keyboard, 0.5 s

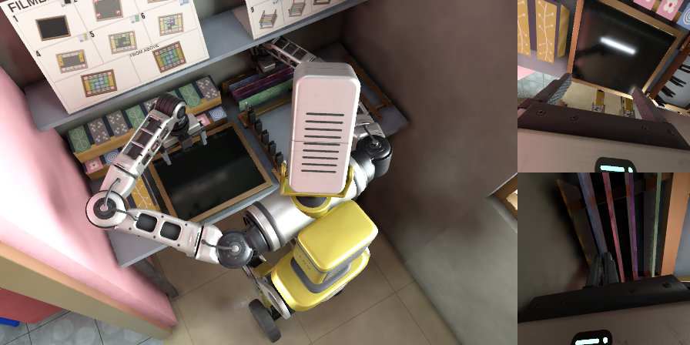R -8 1160 1030, -7 99 14, 47 15 -87, 5. L -229 995 591, 0 100 0, 83 0 56, 110. Base. Camera 2049, -1 89 46, 100 1 0

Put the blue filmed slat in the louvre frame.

R> d4 r17 s6
